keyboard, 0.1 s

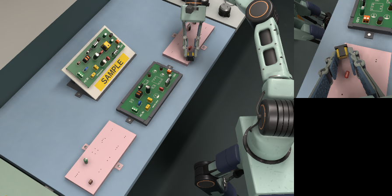R 176 1118 1042, -4 76 -65, -100 -1 4, 25. Base. Camera 1158, 0 81 59, 100 0 0

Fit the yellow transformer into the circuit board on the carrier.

> r4 x8
